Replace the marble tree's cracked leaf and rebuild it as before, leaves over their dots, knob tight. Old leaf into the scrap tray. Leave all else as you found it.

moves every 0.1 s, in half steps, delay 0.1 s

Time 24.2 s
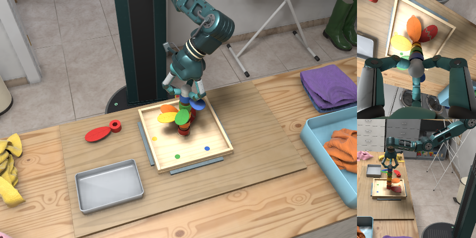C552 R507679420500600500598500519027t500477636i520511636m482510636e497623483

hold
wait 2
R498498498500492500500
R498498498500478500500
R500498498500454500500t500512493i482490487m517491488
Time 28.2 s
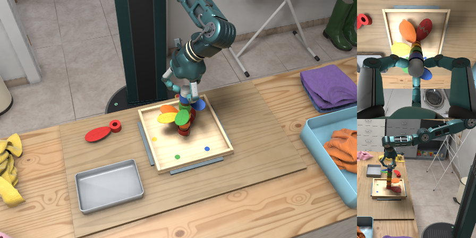C552 R507679420500600500598500480035t500474636i523513637m478513636e499607475

R500500500
hold
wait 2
Rt500505500i495497500m504498500
R500500500500496500500
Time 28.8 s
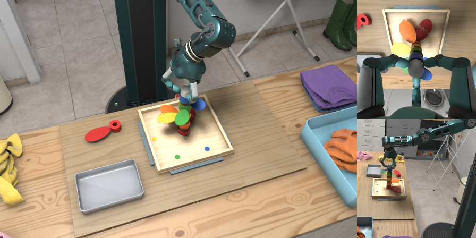C552 R507679420500600500598500480035t500474636i523513637m478513636e498608475

R500500500500484500500t500501500m504497500
R500500500500468500500i499499499m501499499
R500500500500442500500t500504497i494497496m506497496
R500500500500420500500t500508495i489494492m510494492
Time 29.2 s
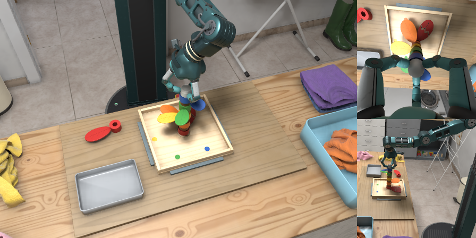C552 R507679420500600500600500492030t500476637i519511637m480511637e498614478

R500498500500406500500i490494494m509495495
R500498500498394500500
R500498500498384500500t500508496i490494493m509494494
R500498500500382500500t500509495i488493492m510494493
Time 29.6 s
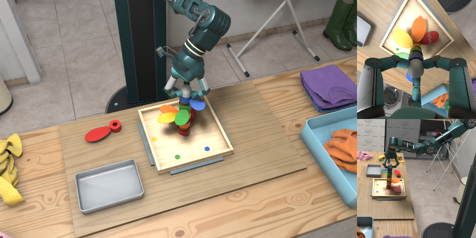C552 R507679420500600501582499557027t500477636i519511636m481511636e494631489

R500498500500382500500t500510495i487492491m512493492
R500498498498382500500i487492491
R500496498498402500500i487492491
R500496498498450500500i487492491
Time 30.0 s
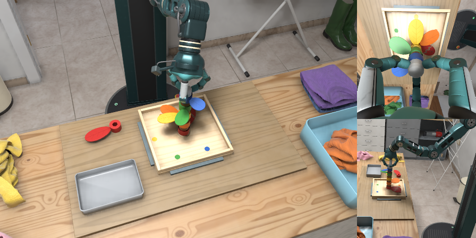C552 R507679420500600501508499600027t500477636i519511636m481511636e486641496

R500498498498486500500
hold
hold
Rt500505497i492495495m507496496
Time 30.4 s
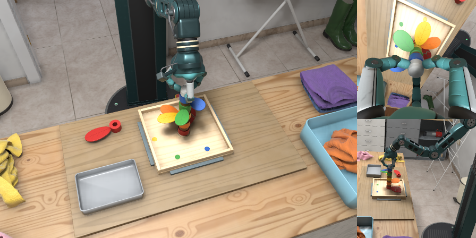C552 R507679420500600500485500599027t500477636i519511636m481511636e484642497

R502498498500506500500t500501500i499499500m501499500
R502498498500518500500t500499500i501500500m499500500
R502498498500534500500t500498500i501501500m499501500
R500500500502570500500t500498499i502501499m498501499
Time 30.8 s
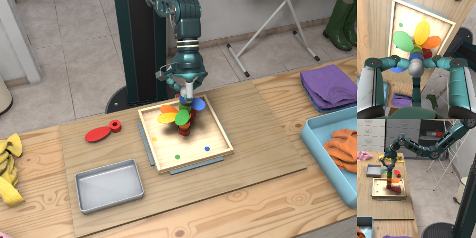C552 R507679420500600499493501600030t500476637i520512637m480511637e485642497

R500500500502602500500t500498499
R500500500502618502500
R500500500502620502500
R502500500500618502500
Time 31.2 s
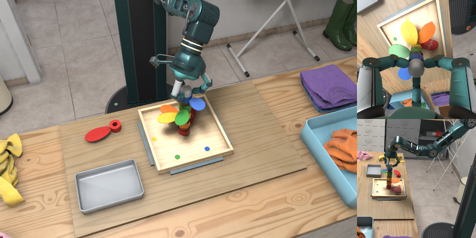C552 R507679420501600500563499577034t500474636i522512636m479512636e491637493

R502500500500614502500i501500500
R498498498500594500500
R498498498500572500500
R500500500500562500500t500501501m499500501
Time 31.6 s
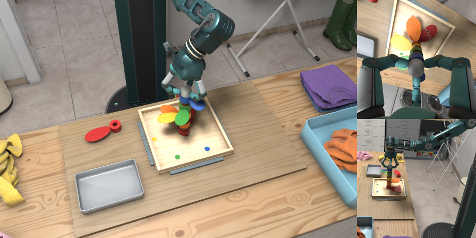C552 R507679419500600500599500512034t500474636i522513636m479512636e497622483

R500500500500554500500
R500500502500534500500
hold
hold
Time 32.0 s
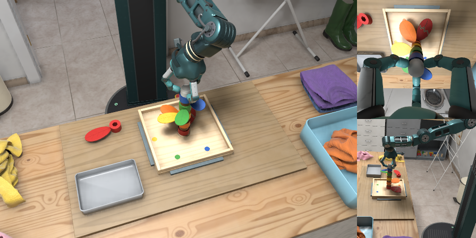C552 R507679420500600500598500480034t500474637i522513636m478513636e498608476

hold
Rt500505500i496498500m504497500
R500500500500496500500
R500500498500484500500t500500499m505497500
R502500500500468500500t500500499i499500500m501499499
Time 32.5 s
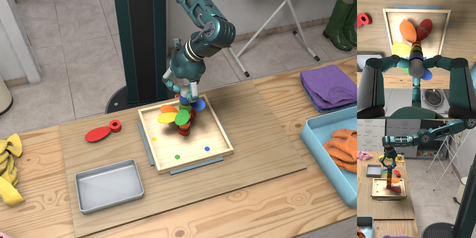C552 R507678420500600500598500482030t500476637i520512637m480512637e498609476

R500502500500440500500t500503497i496498497m504497496
R500502502500418500500t500507497i492495495m507496495
R500500502500402500500t500508496i490494494m509495494
R500498502500390500500
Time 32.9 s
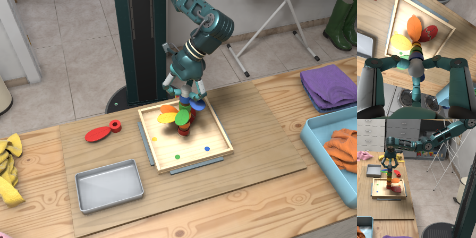C552 R507679419500600500595499531028t500477636i519511636m482511636e496623483

R498498502498384500500
R498498502498382500500
R498498500500380500500
R498498500500380500500
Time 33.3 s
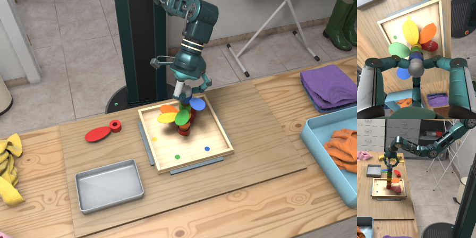C552 R507679420500600501538499593027t500477636i519511636m482511636e490638494

R498498498498408500500
R498498498498456500500
hold
hold
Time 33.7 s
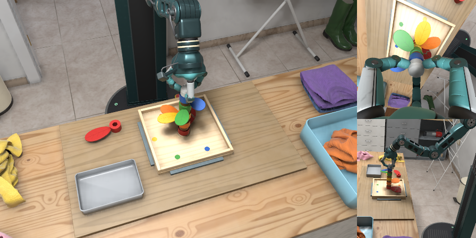C552 R507679420499600500485500599027t500477636i519511636m482511636e485642497

Rt500505498i493495496m506496497
R500498498500504498500t500502499i497498499m502499499
R500498498500516498500t500499500i501500500m499500500
R500498498502536500500t500499500
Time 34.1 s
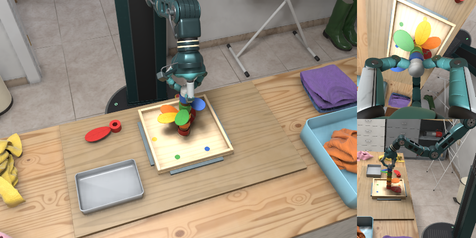C552 R507679420500600499487501599028t500477636i519511636m481511636e484642497

R500498500502570500500t500498500i502501500m499501500
R500500500502602500500
R500500500500616500500t500499499
R500500500500618502500
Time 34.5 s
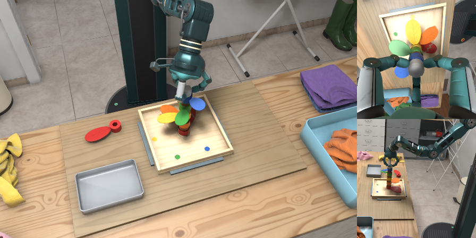C552 R507679420501600501545499589033t500475636i521512637m479512636e489639495

R502500498500618502500m500500499
R500498498500614500500m500500499
R500498498500594500500
R498500500500572502500
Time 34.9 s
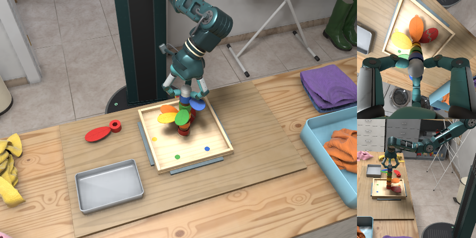C552 R507679420500600500597500525033t500474636i522512637m479512636e496626485

R500500500500560500500m499500500
R500500500500554500500
R500498500500534500500
hold
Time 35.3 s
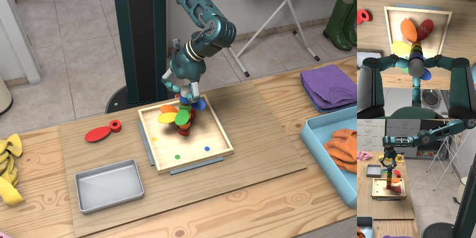C552 R507678419500600500598500482034t500474636i522512637m479512636e498611477

R500502502
R500500502500500500500
hold
R500500500t500500501
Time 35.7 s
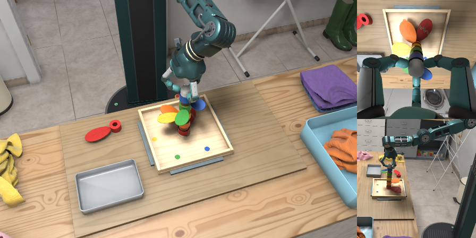C552 R507678420500600500598500480034t500474636i522512637m478512636e498609476

hold
hold
Rt500503500i498499500m502499501
R500500500500496500500t500505500i496497500m504498501
R500500500500484500500t500505500
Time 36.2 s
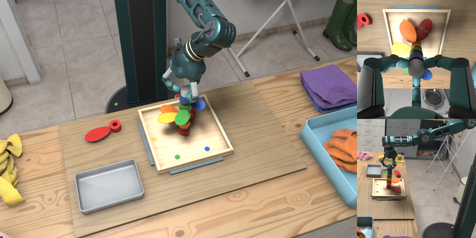C552 R507678420500600500598500480032t500475637i521512637m479512636e498608476

R502500500500468500500t500500499i499500499m501500499
R502502500500442500500t500502498i496498497m504498497
R502502500500418500500t500505496i492496494m508496494
R500500500500402500500t500508496i490494494m509495494
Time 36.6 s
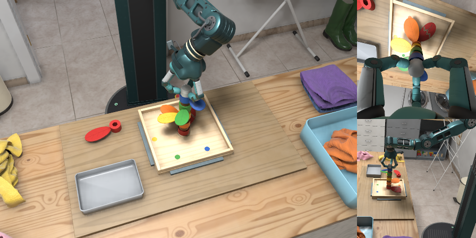C552 R507679419500600500599500513029t500476636i519511636m481511636e497618481

R500498502500390500500m508495495
R500498502500384500500i491495495
R500498500500382500500
R500498500500382500500
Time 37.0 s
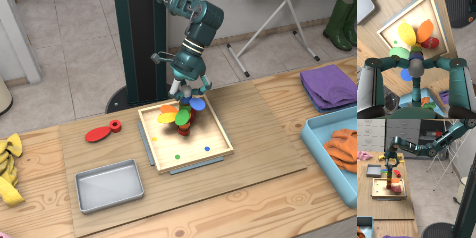C552 R507679420500600501557499582028t500477636i519511636m482511635e492635492

R498498500500380500500
R500498500498408500500
R500498498498456500500
Rt500505497i493495496m506496497
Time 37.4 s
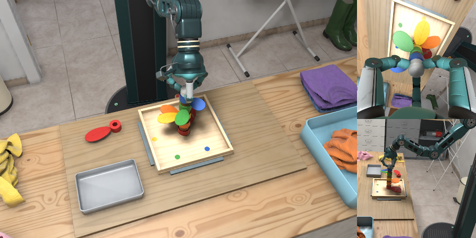C552 R507679420500600500487500599028t500477636i519511636m481511635e485642497

Rt500506497i492495495m507496496
R500498498500500500500t500506496i491494494
Ri491494494
Ri491494494
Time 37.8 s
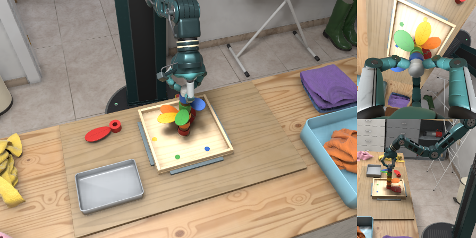C552 R507679420500600499485501599028t500477636i519511636m481511636e484642497

Rt500503498i495497497m504498498
R500498500502502500500t500500501i499500500m501500500
R500498500502510500500t500499500i501500500m499500500
R500500498502524500500t500498500i501501500m499501500
R500500500502552500500t500498499i501501499m498501499
R500500502502588502500
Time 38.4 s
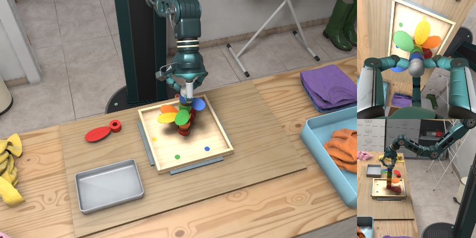C552 R507678419501600500493500600031t500475637i521512637m480512636e485642496

R502500500500610502500
R502500498500618502500
R502500500500618500500i501501500
R500500498500618500500
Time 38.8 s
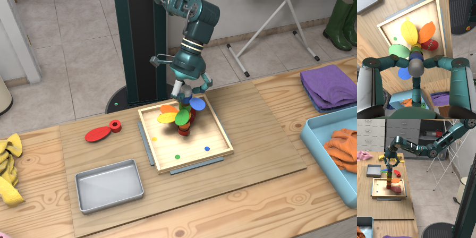C552 R507679420500600501563499578033t500474636i521512636m479512635e492635492

R500500498500606502500m499500501
R498498500500582502500
R498498500500564500500
R500500500500560500500
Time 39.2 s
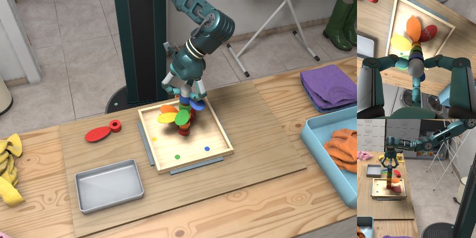C552 R507679420500600500599500512035t500474636i522513636m478513636e497621482

R500500500500546500500
R500500500500522500500
hold
hold
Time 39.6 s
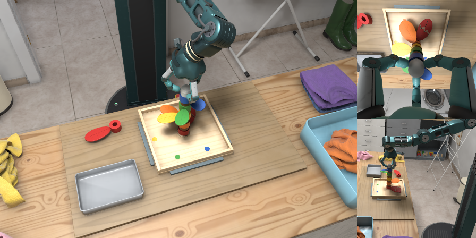C552 R507678419500600500598500480035t500474636i522513636m478513636e498608475

hold
Rt500505500i496498500m504498500
R500500500500496500500
R500500500500484500500m504498500
R500500500500468500500t500500499i499499499m501499499
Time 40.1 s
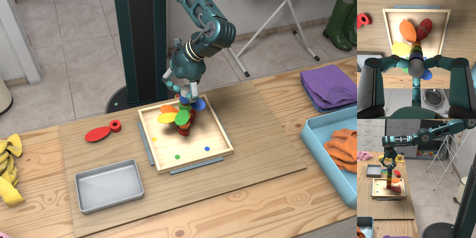C552 R507678420500600500598500481030t500476636i520512636m480511637e498608476

R500500500500440500500t500503498i495497497m505497497
R500500500500418500500t500506497i492495495m508495495
R500500500500402500500t500507496i491494494m509495494
R500500502500390500500
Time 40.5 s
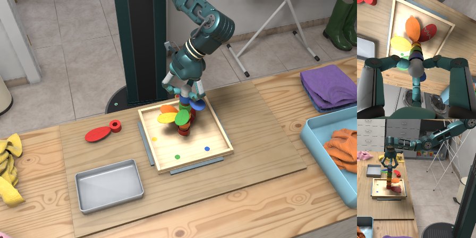C552 R507679420500600500598500522028t500477636i520511636m481511636e496623483

R500500502500384500500
R500498500500382500500t500506497
R500498500498380500500
R500498500498380500500
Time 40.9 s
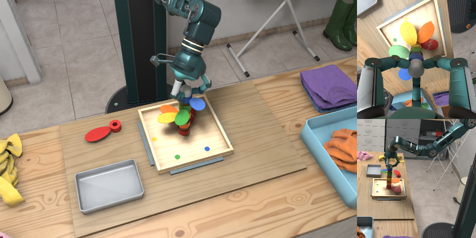C552 R507679420500600501548499588028t500477636i519511635m482511636e490637493

R500498500498408500500
R500498498500456500500
Rt500505497i493495496m506496496
Ri492495496m507496496
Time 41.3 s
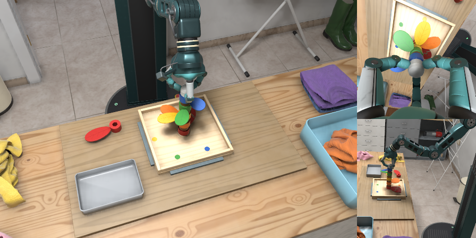C552 R507679420500600500486500599028t500477636i519511635m482511636e484642497

Rt500506497i492495495m508495495
Rt500503499i496497498m504498498
Rt500499500i499500500m501500500
R502498500500510500500i501500500m499500500
R502500500500524500500t500498500i501501500m499501500
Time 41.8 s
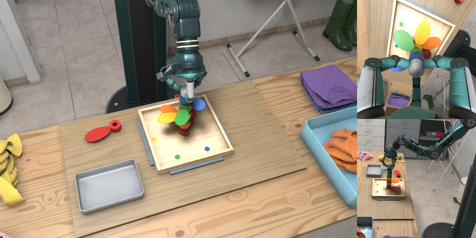C552 R507678420500600500486500599030t500476636i520512636m481511636e484642496

R500500500502552500500i501501499m499501499
R500500502502588500500
R500500500500610500500
R500500500500618502500
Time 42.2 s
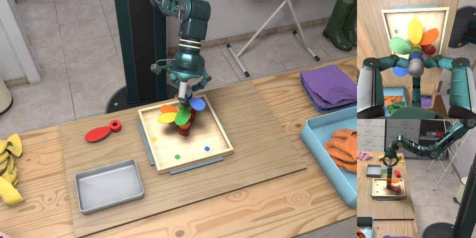C552 R507678420501600500534499594033t500474636i522512635m479512636e488640495

R502500500500618502500t500500499
R502500498500618500500
R500500498500606500500
R498498500500584502500
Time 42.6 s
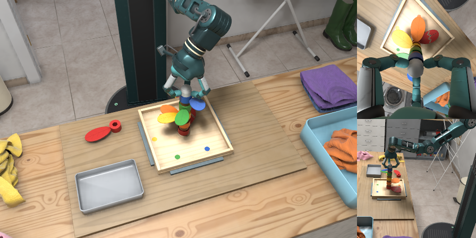C552 R507679420501600500594499533033t500474636i522513635m479512636e495628487

R500498500500568500500
R500500500500562500500
R498500500500544500500
hold
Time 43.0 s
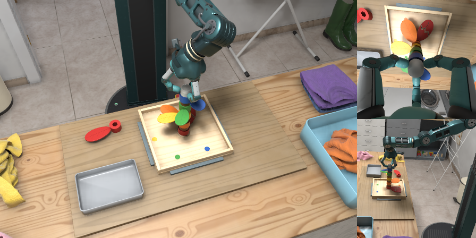C552 R507678420500600500599500484033t500474635i522513635m479512636e498612477

hold
hold
hold
Rt500504501i498499501m499500501
R500500500500496500500t500505501i497498501
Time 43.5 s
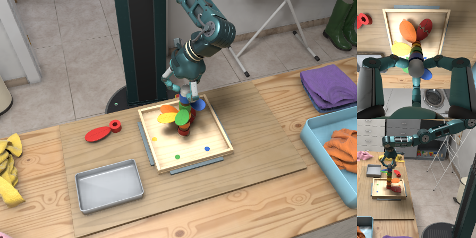C552 R507678420500600500598500480033t500474635i522513635m479512636e498609476

R500500500500484500500
R502500500500468500500t500499500i499500500
R502500500500442500500t500502498i497498497m504498497
R502500500500418500500t500505497i493496496m508495496
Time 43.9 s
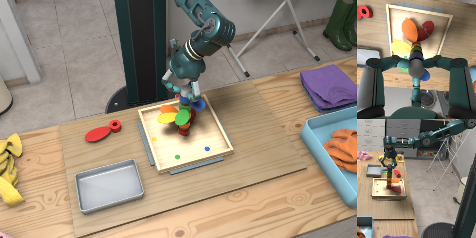C552 R507678420500600500600500498031t500476637i520512637m478513637e498614478

R500500500500402500500t500504497i495497497m505497497
R500498500500390500500t500504497m504497498
R500498500498384500500t500505497i495497497m505497498
R500498500498382500500t500506497i494496496m506497497
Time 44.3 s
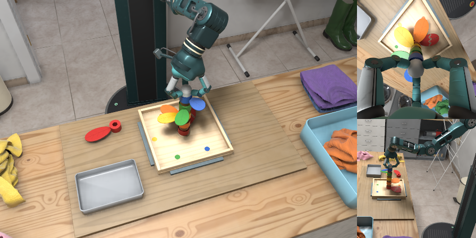C552 R507679420500600501574499567028t500477636i519511636m481511635e494631489

R500498500500380500500i493495496
R500498500500382500500t500507496i492495495m507496496
R500498500498408500500
R502498500498454500500
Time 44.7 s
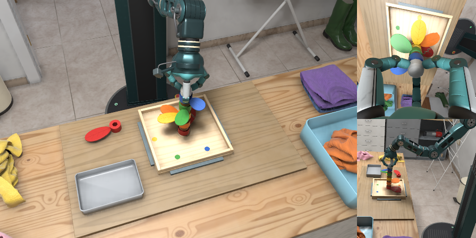C552 R507679420500600501497499600028t500477636i519511635m481511635e486641496

hold
hold
Rt500505497i494496497m505497497
R502498500500504500500t500502499i498499499m502499499
R502498500500516500500t500499500i501500500m499500500
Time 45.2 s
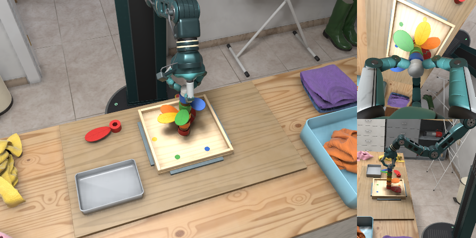C552 R507679420500600500485500599028t500477636i519511636m481511635e484642497

R502498500500536500500
R502500500502570500500t500498500i501501500m498501500
R500500500502602500500
R500500500500616502500
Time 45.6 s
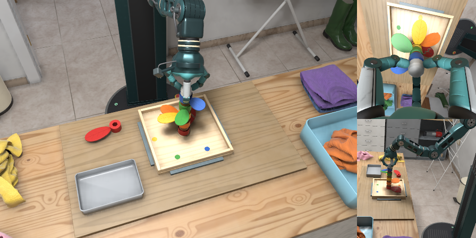C552 R507678420501600501514499599031t500475636i521512636m480512636e487641496

R500500500500620502500t500500499
R502500500500618500500
R502500500500614500500i501500500
R500500500500596502500
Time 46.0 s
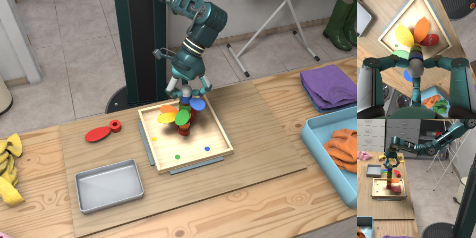C552 R507678420501600500585499553033t500474636i521512636m479512636e494630488

R498498500500576502500t500501500
R498498500500566500500
R500498500500554500500
R500500500500528500500
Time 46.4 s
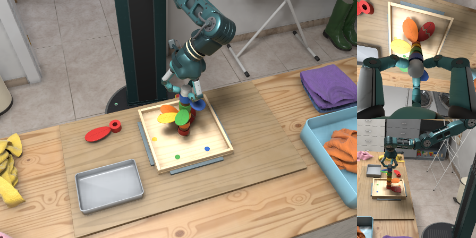C552 R507678420500600500600500493033t500475636i521512636m478512636e498615479

hold
hold
Rt500501501i499499501m501500501
R500500500500498500500t500505501i496498501m504498501
R500500500500484500500i496498500
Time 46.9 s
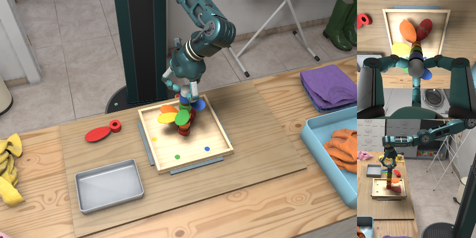C552 R507678420500600500598500480033t500475636i521512636m478513636e498609476

R500502500502468500500t500499500i495497500m499500500
R502502502500442500500t500501498i497498498m503498498
R502502502500420500500t500504497i494496496m507496496
R500500500500406500500t500507496i493496494m508495495
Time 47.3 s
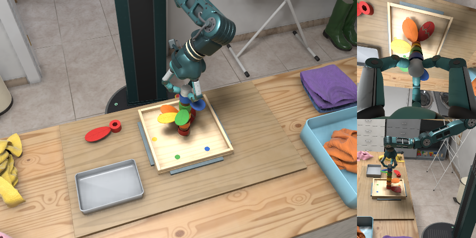C552 R507678420500600500600500505030t500476637i519511638m479512637e497618481

R498498500500392500500t500506497i494497496m506496497
R498498500498384500500t500506497i494496496m506496497
R500498500498382500500t500507497i493495495m507495496
R500498500500382500500t500508496i492495494m508495495
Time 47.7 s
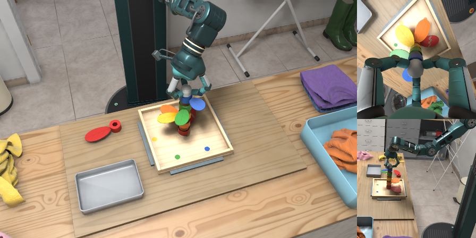C552 R507679420500600501567499574027t500476636i518510636m481511636e492635492

R500498498500382500500i492495494m508495495
R500498498498404500500i492495494m508495495
R502498498498450500500i492494494m508495495
Rt500506496i493495495m507495495
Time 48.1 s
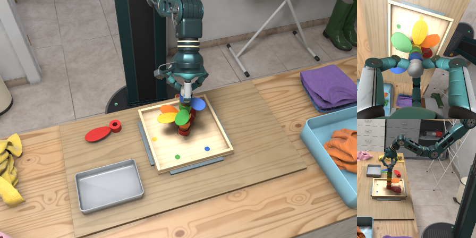C552 R507678420500600500492500600027t500477636i518510636m481511636e485642496

Rt500507496i492495495m508495495
Ri492494494m508494495
R502500500500500500500i492494494m508494495
Ri492494494m508494495
hold
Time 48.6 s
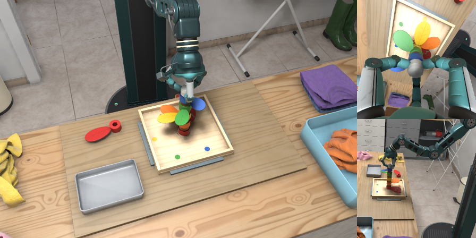C552 R507678420500600500485500599027t500477636i518510636m481511636e484642497

hold
R502500500500500500500i492494494m508494495
Ri492494494m508494495
Ri492494495m508494495
Ri492494495m508494495
Rt500506497i494495496m506495496
Rt500502499i498498499m502498499
R502498498502506500500t500499500i501500500m499500500
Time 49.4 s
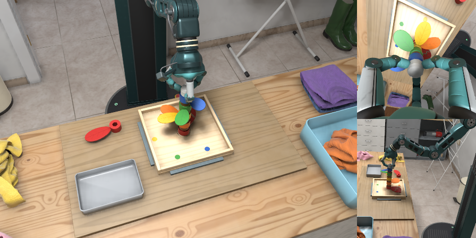C552 R507678420500600499484501599027t500477636i518510636m481511636e484642497

R502498498502518500500t500499500i501501500m499501500
R502500500502536502500t500498500i502501500m498501500
R502500502502570502500t500498499
R500502502502602500500
